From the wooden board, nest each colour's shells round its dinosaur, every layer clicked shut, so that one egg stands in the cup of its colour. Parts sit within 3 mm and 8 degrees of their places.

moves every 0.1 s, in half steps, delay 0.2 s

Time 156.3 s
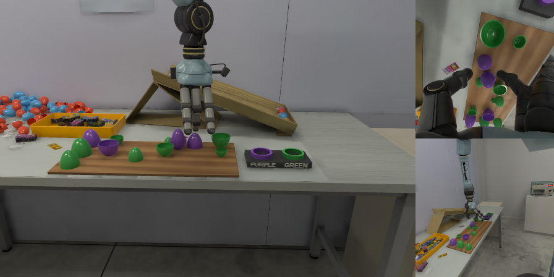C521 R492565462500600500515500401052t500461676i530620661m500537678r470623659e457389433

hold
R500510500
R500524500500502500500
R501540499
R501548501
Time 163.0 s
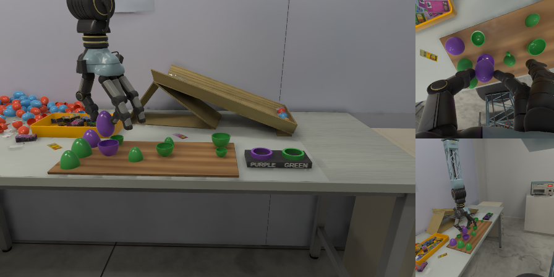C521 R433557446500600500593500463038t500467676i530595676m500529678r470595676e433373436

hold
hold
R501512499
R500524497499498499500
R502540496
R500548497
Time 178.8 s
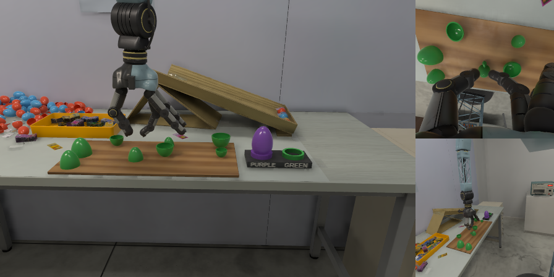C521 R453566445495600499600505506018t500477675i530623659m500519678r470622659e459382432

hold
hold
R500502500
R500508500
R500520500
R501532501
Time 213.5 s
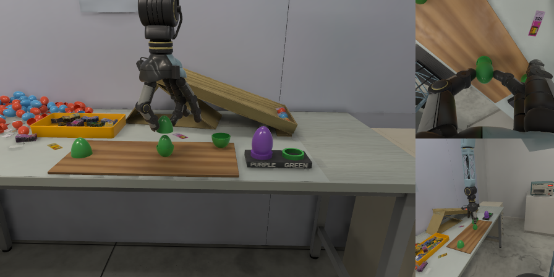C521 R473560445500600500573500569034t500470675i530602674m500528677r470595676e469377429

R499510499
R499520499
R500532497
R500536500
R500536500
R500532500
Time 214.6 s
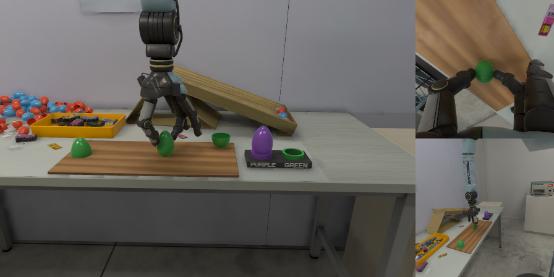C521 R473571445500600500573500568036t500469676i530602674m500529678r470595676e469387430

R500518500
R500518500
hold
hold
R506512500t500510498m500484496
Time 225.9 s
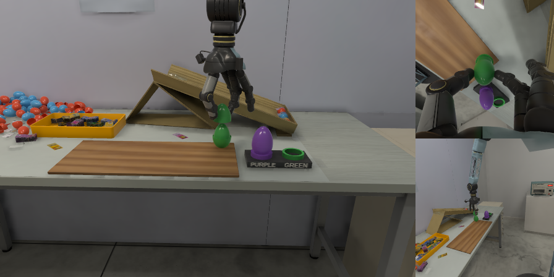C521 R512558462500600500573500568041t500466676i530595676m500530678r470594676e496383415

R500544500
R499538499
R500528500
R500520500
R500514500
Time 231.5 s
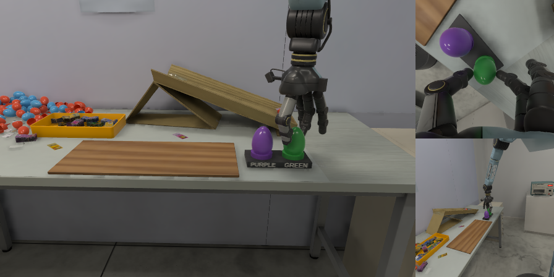C521 R560566439500600500573500569050t500462676i530595676m500536678r470595676e524399389

R500416500t500493500i500515491m500506500r500516490
R501394501t500492500i500515490m500507500r500516489
R500398500t500494500i500512491r500513490
R500426500i500510492r500509493
R500458500i500506495r500506496
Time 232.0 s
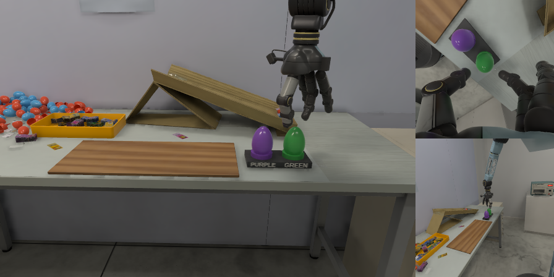C521 R560551438500600500573500568064t500456676i530614666m500543678r470614665e524384389

R499484501
Ri500502498r500501499
hold
Rr500502498
hold
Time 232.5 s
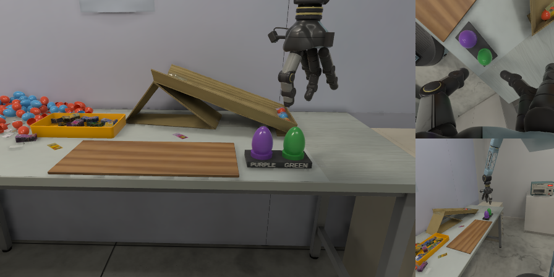C521 R560541439500600500573500569069t500453676i530624657m500545678r470624658e524374388

hold
R499500499
hold
hold
hold
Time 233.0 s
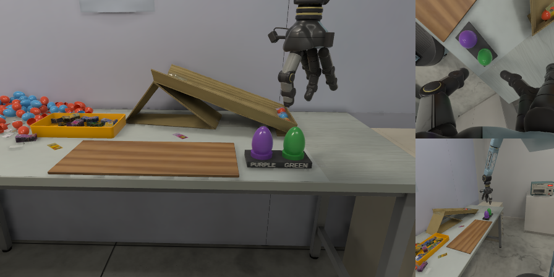C521 R560541439500600500573500569069t500453676i530624657m500545678r470623659e524374388

hold
hold
hold
hold
hold
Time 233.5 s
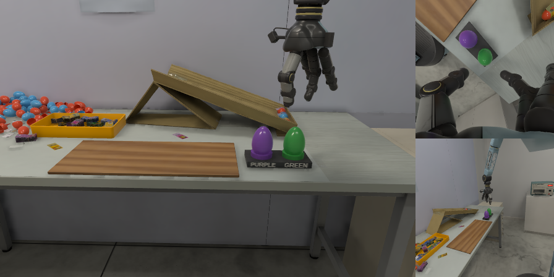C521 R560541439500600500573500568069t500453676i530624657m500545678r470623659e524374388

done
